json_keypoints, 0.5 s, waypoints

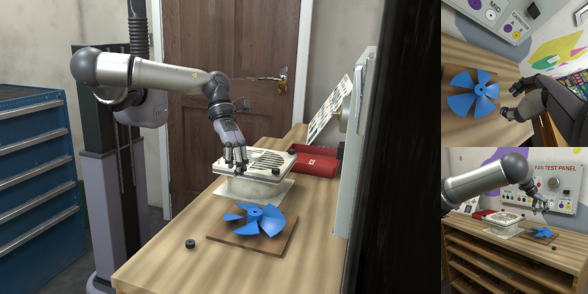R 534 -319 157, -1 0 -100, 70 -71 -1, 32, tips 12 17 104, 20 61 105, 6 62 105, -8 34 56. Base. Camera 803 -1007 463, -38 86 -33, 91 41 0
{"arm": {"points": [534.8, -318.7, 276.6, 515.5, -300.4, 156.7, 552.1, -337.2, 156.4], "thumb": [12.4, 17.2, 104.3], "index": [20.2, 61.4, 104.7], "middle": [5.6, 61.9, 105.2], "ring": [-8.2, 33.8, 55.6]}, "base": [0.0, 0.0, 0.000]}

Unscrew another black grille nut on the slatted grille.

{"arm": {"points": [586.3, -204.3, 274.2, 585.5, -178.8, 154.2, 586.6, -229.9, 154.2], "thumb": [12.6, 17.4, 104.3], "index": [19.2, 60.1, 104.7], "middle": [5.7, 62.0, 105.2], "ring": [-8.2, 33.7, 55.4]}, "base": [0.0, -0.6, 0.000]}
